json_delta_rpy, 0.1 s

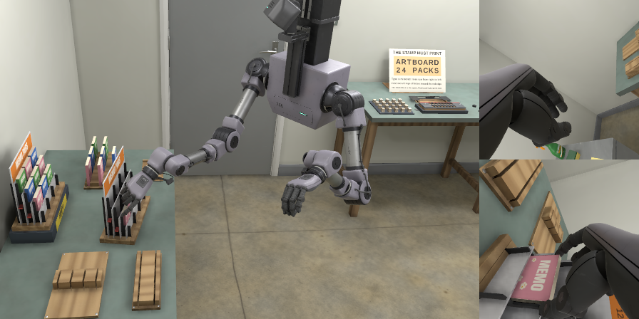R 773 -214 128, 44 -46 -77, 80 59 10, 47, tips 14 5 125, 24 89 126, 5 45 64, -12 42 58, -28 39 52. L 539 355 294, 55 22 -80, -83 24 -51, 14, tips 15 -32 124, 22 -62 125, 5 -61 125, -12 -62 122, -31 -63 110. Base. Camera 1601 1037 1189, -66 -57 -50, -68 73 6

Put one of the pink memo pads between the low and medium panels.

{"right": {"position": {"x": 0.3, "y": -0.2, "z": -0.2}, "grip": 0.34, "thumb": {"thumb_x": 0.4, "thumb_y": -4.1, "thumb_z": -0.4}, "index": {"index_x": 1.0, "index_y": 3.7, "index_z": -0.1}}}
